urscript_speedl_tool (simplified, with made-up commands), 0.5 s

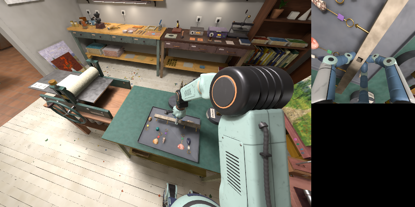R 157 660 394, 2 100 0, 31 0 95, 20, tips 0 -28 146, 11 8 142, -9 9 142. Base. Camera 732, 0 77 64, 100 0 0

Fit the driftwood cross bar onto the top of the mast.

speedl(in_tool([-0.001, -0.003, -0.061, 0.01, 0.01, 0.00]), a=5)
rq_move(246)
set_thumb([0.000, 0.000, 0.000])
set_index([0.000, 0.000, 0.000])
set_middle([-0.002, 0.002, 0.002])
set_base([0.001, 0.000, 0.000])
